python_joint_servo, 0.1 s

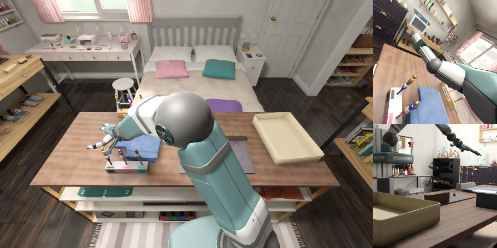R joints -41 32 105 -5 1, 514 427 1074, 16 13 -98, 75 63 21, 90, tips 118 42 37, 27 142 98, 4 153 102. Torso joints 725. Base. Head -8 47. Camera -7 162 1680, 69 -10 -72, -14 -99 0
arm.servo_j([-0.712, 0.558, 1.824, -0.084, 0.015])
arm.gripper.move(0.090)
arm.move_thumb(0.118, 0.042, 0.037)
arm.move_index(0.027, 0.142, 0.098)
arm.move_middle(0.004, 0.153, 0.102)
torso.move(0.725)
base.move(0.000, 0.000, 0.000)
head.move(-0.140, 0.812)

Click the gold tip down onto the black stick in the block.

arm.servo_j([-0.704, 0.568, 1.866, -0.167, 0.013])
arm.move_thumb(0.118, 0.043, 0.037)
